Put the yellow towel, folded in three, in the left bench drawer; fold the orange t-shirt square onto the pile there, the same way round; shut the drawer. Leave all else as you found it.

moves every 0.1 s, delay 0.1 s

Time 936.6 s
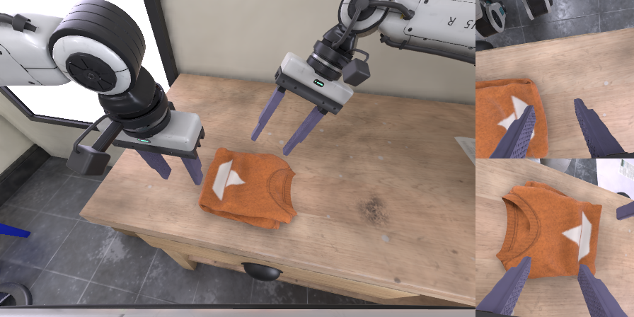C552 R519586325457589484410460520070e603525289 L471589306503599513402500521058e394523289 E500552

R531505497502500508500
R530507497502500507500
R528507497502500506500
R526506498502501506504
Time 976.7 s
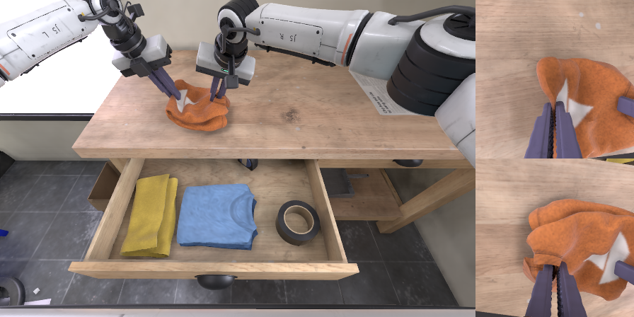C552 R483593379474589538404471501007e556529303 L453593381527593526596473499005e404536296 E500552

R502488494 L499488494
R501489492 L498490492
R502491490 L499492490
R502493488 L500492488
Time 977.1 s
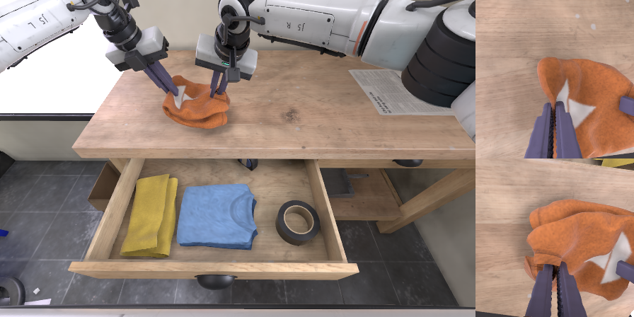C552 R484588376474588538404471501007e559526303 L453588379527593526596473499005e401534295 E500552

R502494486499499500500 L500493486
R501495484 L500495484
R501497485 L500497485
R501498487 L500498487
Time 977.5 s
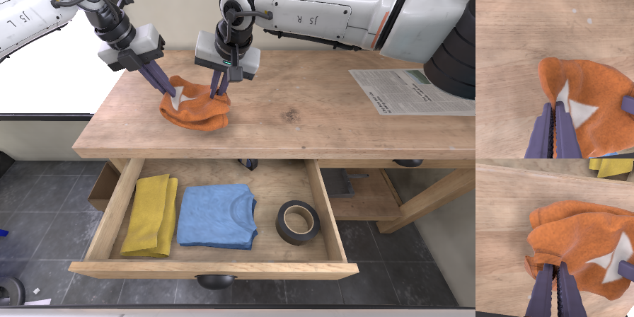C552 R484585370473589538404471501007e564523302 L453585373527593526596473499005e396533292 E500552

R501499492 L501499492
hold
L500500500
hold
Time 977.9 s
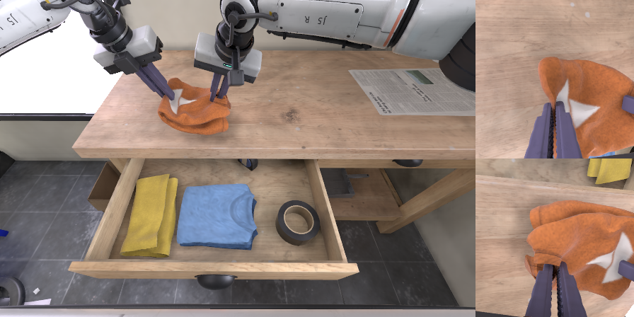C552 R485584367473589538404471501007e566521302 L453584369527593526596473499005e394533290 E500552

hold
hold
R499500499
hold
hold
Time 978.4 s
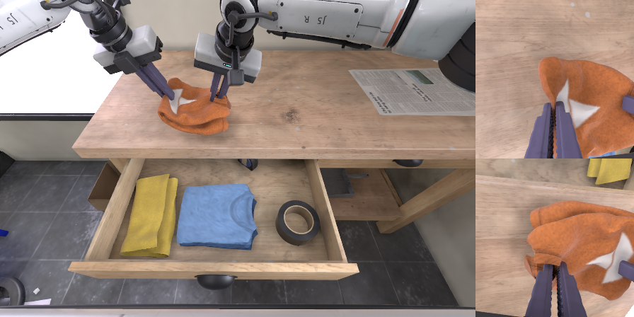C552 R485584367473589537404471501007e566521302 L453584369527593526596473499005e394533290 E500552

hold
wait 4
R502500493 L502500492
R503500485 L504500484
R504500480e512492497 L505499479
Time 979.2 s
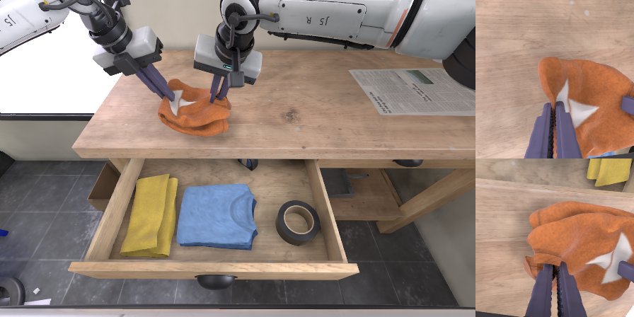C552 R485584364473589537404471501007e567521302 L454585367527593526596473499005e393533289 E500552

R505500478e513490496 L505500478
R505500477500500500500 L505500477
R505500476 L506500475
R506501474 L506500474
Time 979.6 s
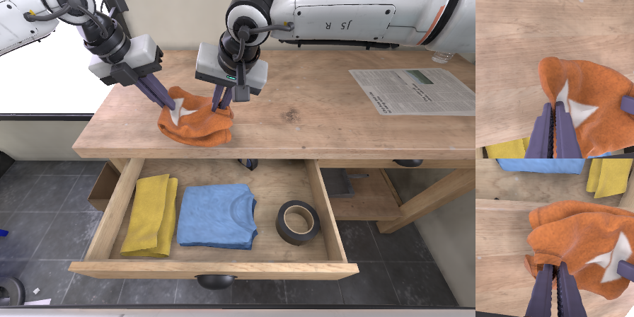C552 R487584356473589538404471501007e573517300 L456584358527593526596473499005e388534285 E500552

R506501474 L506501474e490496490
R506500474 L506501473
R505501473 L506501473
R505501473 L506501473
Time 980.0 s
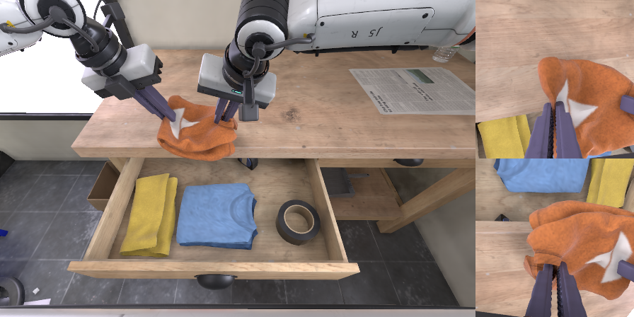C552 R489584343473588538404471501007e579515298 L459584345527593526596473499005e383532281 E500552

R506501473 L507502473
R506501474 L506502473
R505502474 L506501473
R505502475e505493497 L506502475
